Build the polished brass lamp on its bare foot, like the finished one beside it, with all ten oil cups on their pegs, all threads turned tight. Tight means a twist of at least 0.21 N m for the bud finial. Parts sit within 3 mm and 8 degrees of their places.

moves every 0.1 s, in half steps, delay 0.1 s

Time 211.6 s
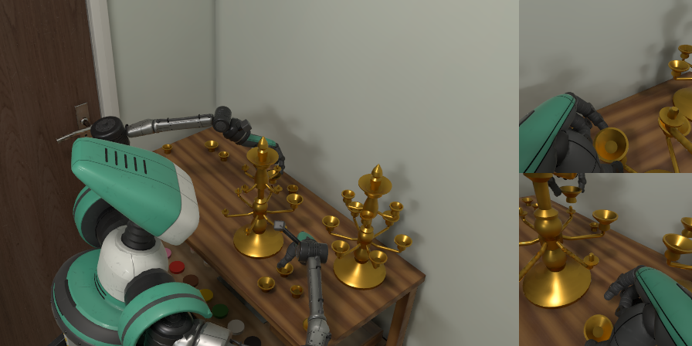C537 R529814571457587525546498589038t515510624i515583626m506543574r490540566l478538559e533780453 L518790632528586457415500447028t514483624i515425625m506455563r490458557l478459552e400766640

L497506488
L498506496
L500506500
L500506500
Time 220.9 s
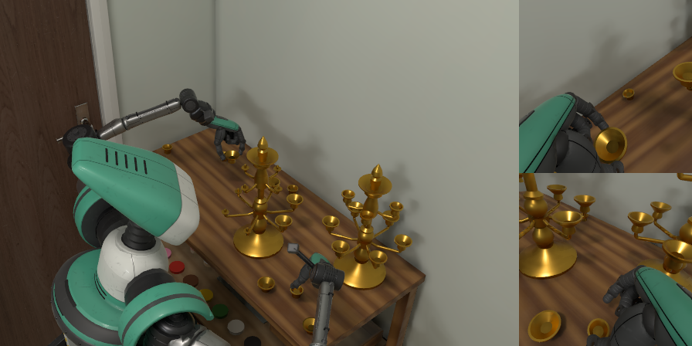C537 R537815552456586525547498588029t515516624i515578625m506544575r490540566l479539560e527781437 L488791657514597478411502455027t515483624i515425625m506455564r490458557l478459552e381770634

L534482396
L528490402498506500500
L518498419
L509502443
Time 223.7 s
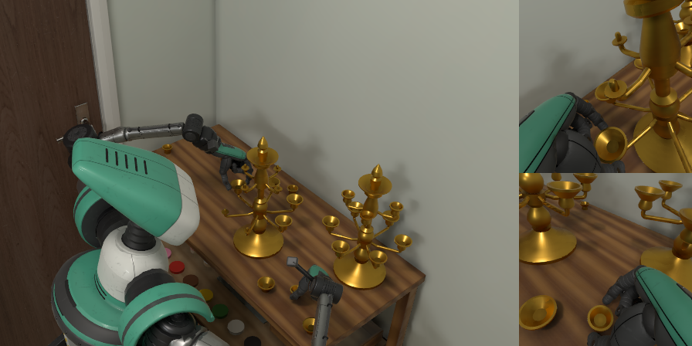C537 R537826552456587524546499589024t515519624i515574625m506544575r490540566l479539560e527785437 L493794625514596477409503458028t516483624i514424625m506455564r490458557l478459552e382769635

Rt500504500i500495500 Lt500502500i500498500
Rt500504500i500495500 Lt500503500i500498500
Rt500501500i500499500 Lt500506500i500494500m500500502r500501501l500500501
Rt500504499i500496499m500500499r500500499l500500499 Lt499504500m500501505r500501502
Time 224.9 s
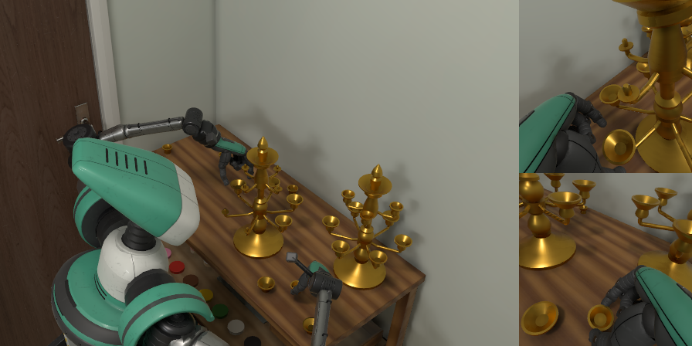C537 R537821552457587525548499588018t515523624i515569625m506544568r490540560l479539554e527783437 L493790629513596474407503462037t515490624i514417625m506457574r490460565l479461559e382769635

R486394501500504500500 L557484567488508495500t500495500i501505500
R484392505m500500497e509460511 L571508570488502495500i500505500
R484394519m500501498r500501499l500501499e514460523 L575530566488494495500t500498500i500502500e563488521
R487396533e521462544 L573544562488488495500t500494499i500506499m500500498r500500498l500500498
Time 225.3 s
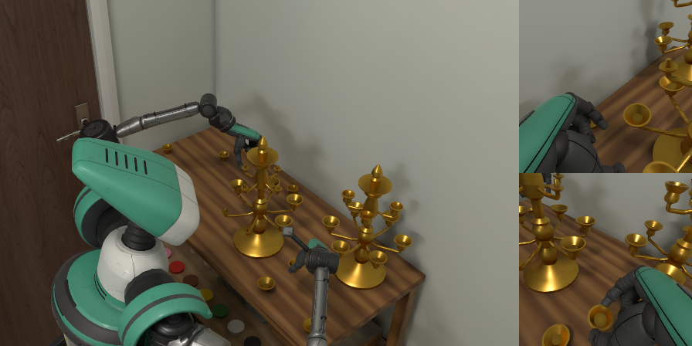C537 R534799553458587527550498586018t515523624i515569625m506544565r490541558l479540553e528777437 L505788642514593466406502466031t515485624i515422625m506456574r490459566l479461560e393768639

R490404549500498500500e525464562 L569552560490482495500t500501500i500501500m499500500r499500500l501500500
R493410562r499501499e526464576 L566562557492480495500t500496500i500504500m500500499r500500499l500500499
R496416572500498500500e523462586 L564568553492476495500t500501500i500498500m500500501r500500501l500500501
R496420578500498500500e517462592 L562570549492472495500i500498500
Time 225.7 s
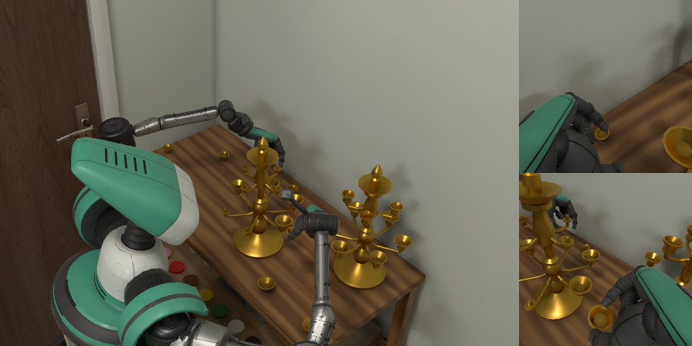C537 R533780564457587526549498587019t515523624i515569625m506545564r490542557l478541552e533769448 L520799654521590461410502456026t515482624i515425625m506456573r490460565l479461559e405767641

R493428584502496500500e509456593 L561566543494472496500
R491436588e500456594 L557560539496474496500
R485448589502498498500 L548546526496478496500
R479462587500498498500 L537528515498484496500
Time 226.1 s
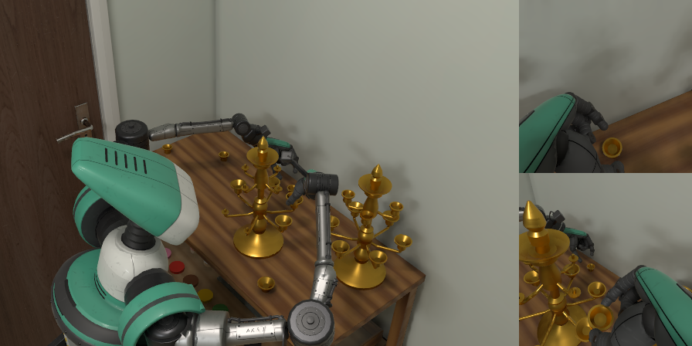C537 R532765582456586525547498588019t515523624i515569625m506545564r490542557l478541552e535760468 L532812662530587461420501440029t515484624i515423625m506456574r490460566l479461560e416769642

R476482570 L522514506
R478496546
R486500521502500500500
R496500506
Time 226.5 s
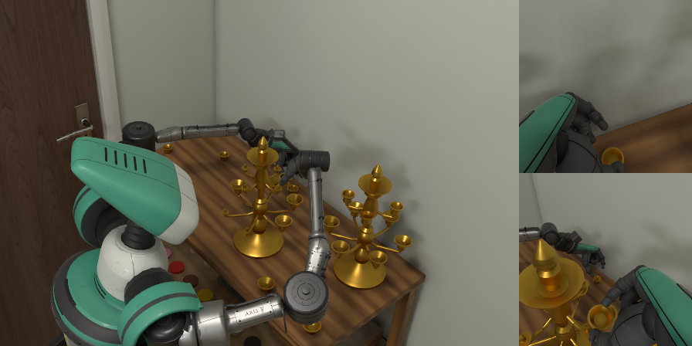C537 R527762595457587524546499589019t515523624i515569625m506545564r490542557l478541552e533756483 L537814664533587462423502436029t515484624i515423625m506456574r490460566l479461560e420770641

hold
hold
R488502497
R476506494
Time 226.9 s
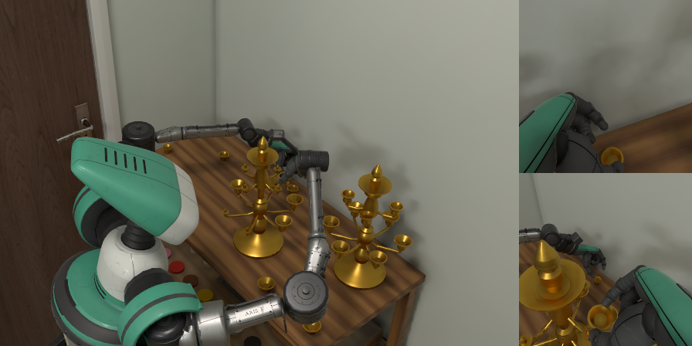C537 R527762595456587525546498589019t515523624i515569625m506545564r490542557l478541552e533756484 L537814663533587463423502436029t515484624i515423625m506456574r490460566l479461560e420770641

R476508494
R488510495
R496510498
R500508500500500502500
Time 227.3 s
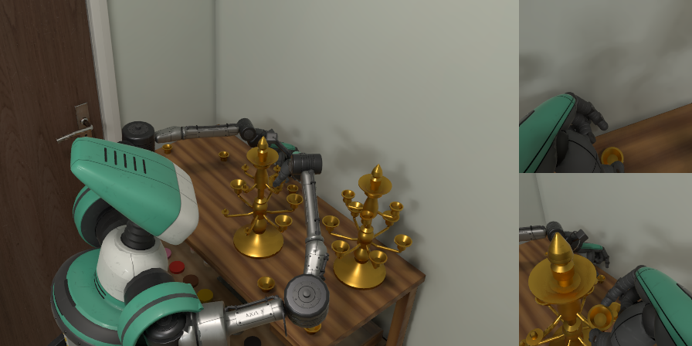C537 R523764594456587525546498589019t515523624i515569625m506545564r490542557l478541552e533757482 L536814663533587463423502436029t515484624i515423625m506456574r490460566l479461560e420770641

hold
hold
hold
R498502498 L498526500
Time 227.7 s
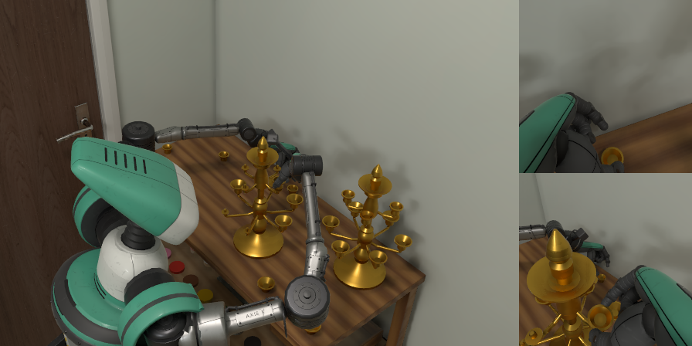C537 R523765594456586525546498589019t515523624i515569625m506545564r490542557l478541552e533758482 L536814663533587463423502436029t515484624i515423625m506456574r490460566l479461560e420770642

R498506498 L496550500
R500510500 L496560498498498502500
R500510500t501506499i500494499 L500548500t500497500i500502500
R500506500t500502500i500498500 L500530500500500500500t500495500i500504500
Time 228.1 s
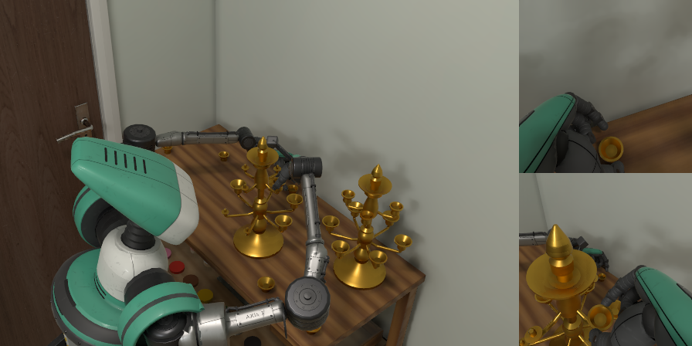C537 R523767594456586525546498589019t515523624i515569625m506545564r490542557l478541552e533758482 L536824663533587462423501436029t515484624i515423625m506456574r490460566l479461560e420772641

Rt500499500i500501500 L500512500i500504500
R500500500t499499500i500501500 Lt500496500i500504500
Rt499498500i500502500 Lt500497500i500504500
Rt500498500i501502500 L498500500t500497500i500504500
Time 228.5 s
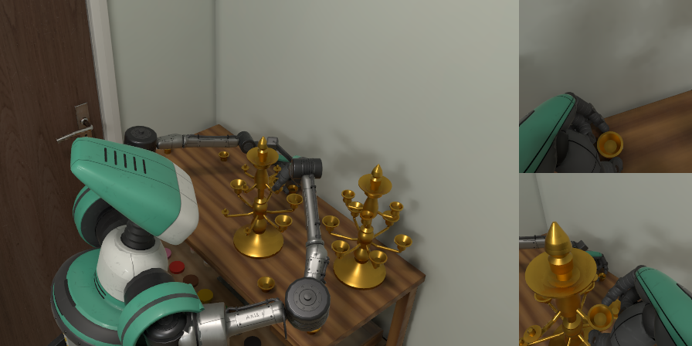C537 R523767594456586525546498589021t515522625i515571626m506545564r490542557l478541552e534759482 L536826663533587462423502436021t516478624i515428625m506456574r490460566l479461560e421774641

R498498500t500495500i500505500m500500502r500499501l500500501 Lt500497500i500504500
Rt500495500i500505500m500499505r500499504 Lt500499500i500502500
Rm500500506l501498505 L500500500t500495499i501506499m500500498r500500498l500500498
Rm500500506l501498505 Lt500494499i501507498m500500497r500500497l501500497
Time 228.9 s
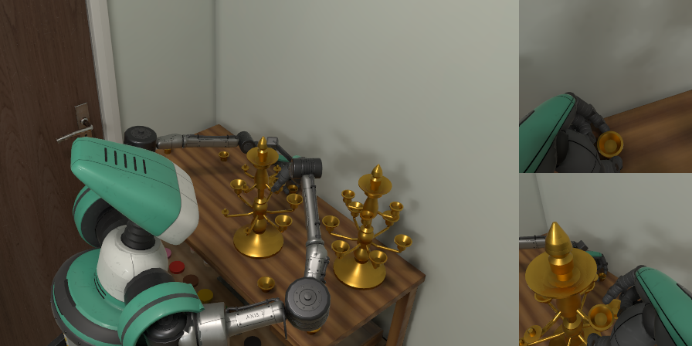C537 R523767594456586525546498589028t515517625i515576626m506544568r490541559l478541553e533759482 L536826663533587462423502436019t516477624i515429626m506456574r490460566l479461560e421774641

Rm500499505r501498504l500500503 Lt500492499i501508498m500500497r500500497
Rl500500503 Lm500500497r500500497l501499497
Rm500500502r500499503l500500502 Li500507499m500500497r500500497
Lm500500497r500500497l500500498
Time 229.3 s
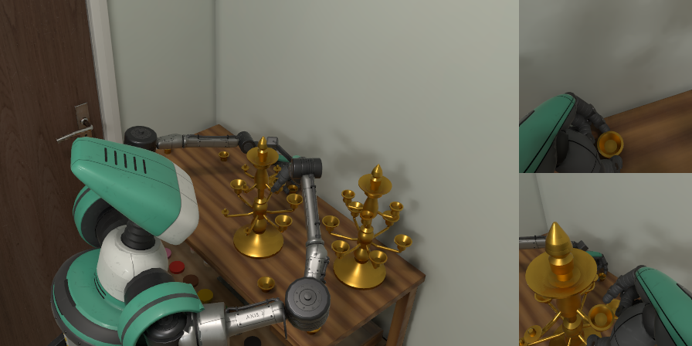C537 R523767594456586525546498589029t515516625i515577626m506543573r491539564l478539558e534759482 L536826663533587462423501436018t516477624i516430625m506456570r490460562l479460556e421774641

Rr500501501 Lm500500497r500500497l500500498
Rr500501501l501500501
Lm500500497r500499498l500499498
Rr500500501
R502500498 L500496498
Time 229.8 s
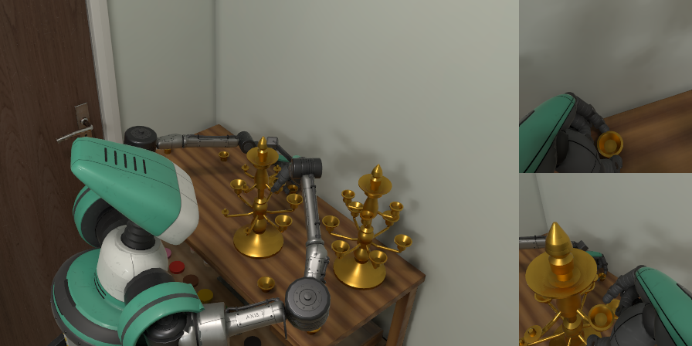C537 R523767594456586525546498589029t515516625i515577626m506544574r490540566l479539560e533759482 L536826663533587462423501436018t516476624i515430625m506456565r490459558l479460553e421774641

R517502489500504500500 L499482490500508500500m500499499r499499499l500499499
R532508476500506500500t500498500i500503500e504498470 L498460480500516500500
R533522467500506500500t500494500i500506500e507508460 L496436472500526500500
R525538462500506500500 L495418465500534500500e502480500
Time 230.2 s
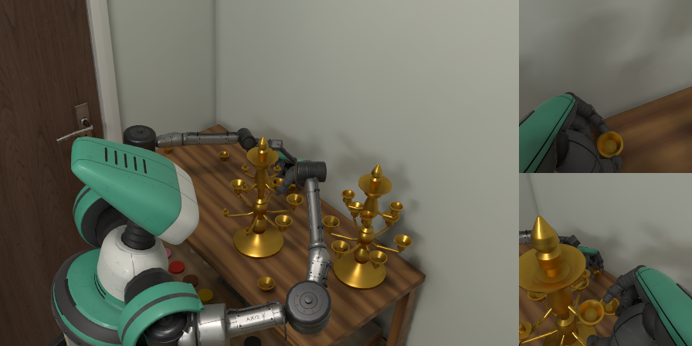C537 R527768591456586526549498587031t515515625i515579626m506544574r490540566l479539560e534759479 L536822661530587460419501442018t515476624i515430625m506455564r490458557l478459552e420773641

R515544469500506500500 L497408464500538500500
R508538479500506500500 L499404464500538500500
R503524488 L501408466500538500500
R502508496 L500408470498538500500
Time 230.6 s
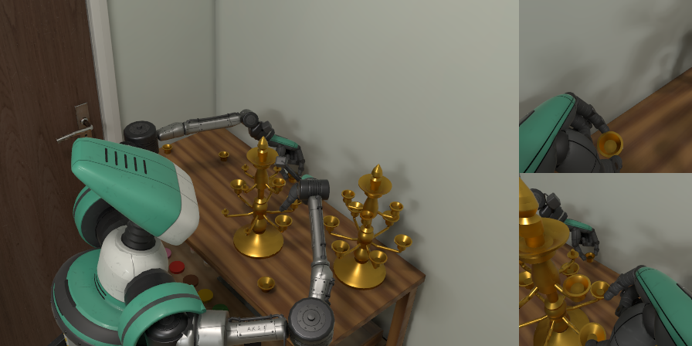C537 R530777586457586528552498585038t515510625i515583626m506544574r490540566l479539560e535763471 L535803653519587454406501465019t515477624i515430625m506455564r490458557l478459551e422769641

L501406468498538500500
L499408464500536500500e545468490
L494410455500536500500e537464487
L488414449500538500500
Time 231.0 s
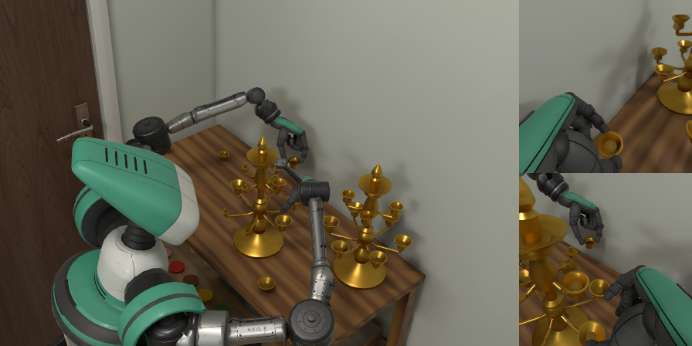C537 R530777586457586528552499585038t515510625i515583626m506544574r490540566l479539560e535763470 L534784646506586450400502491019t515477624i515430625m506455564r490458557l478459551e430764640

L483418440500538500500
L479428436500538500500
L476436430500536500500
L472446430500534500500
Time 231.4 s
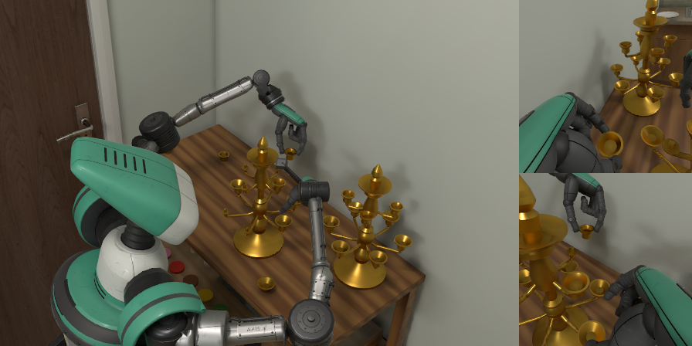C537 R530777586457586528552499585038t515510625i515583626m506544574r490540566l479539560e535763470 L530768634493587450402502518019t515477624i515430625m506455564r490458557l478459551e437758637

L473464440498526502500
L479478456498518502500
L490492477
L497496492500504500500
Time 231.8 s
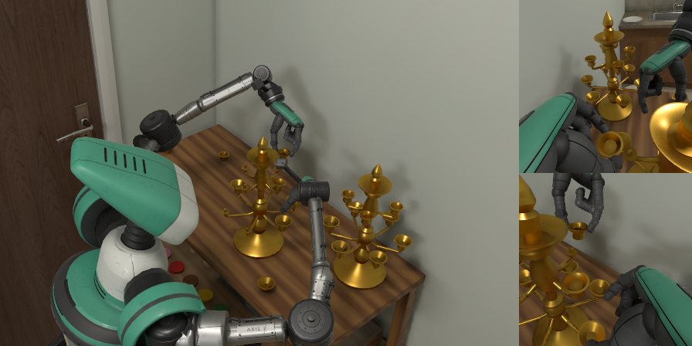C537 R530777586457586528552499585038t515510625i515583626m506544574r490540566l479539560e535763470 L525762623484586452406501534019t515477624i515430625m506455564r490458557l478459551e438756636

Le498492500
hold
hold
R498496500
